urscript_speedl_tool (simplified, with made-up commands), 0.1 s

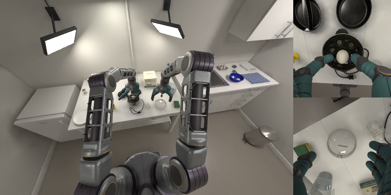R 174 903 705, 0 100 0, -97 0 26, 169, tips 0 -100 232, 37 96 235, 0 97 235, -37 96 235. L -165 927 755, -6 100 -1, 98 6 17, 55, tips 0 43 232, 37 -162 209, 0 -40 234, -37 -162 209. Camera 1041, 0 78 62, 100 0 0

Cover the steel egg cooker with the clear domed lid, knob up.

right: speedl(in_tool([0.000, 0.000, 0.000, 0.00, 0.00, 0.00]), a=5)
right: rq_move(41)
right: set_thumb([0.000, 0.000, 0.000])
right: set_index([0.000, 0.000, 0.000])
right: set_middle([0.000, 0.000, 0.000])
right: set_ring([0.000, 0.000, 0.000])
left: speedl(in_tool([-0.002, 0.000, -0.005, 0.00, 0.00, 0.00]), a=5)
left: rq_move(185)
left: set_thumb([0.000, 0.000, 0.000])
left: set_index([0.000, -0.011, -0.008])
left: set_middle([0.000, 0.000, 0.000])
left: set_ring([0.000, -0.011, -0.008])
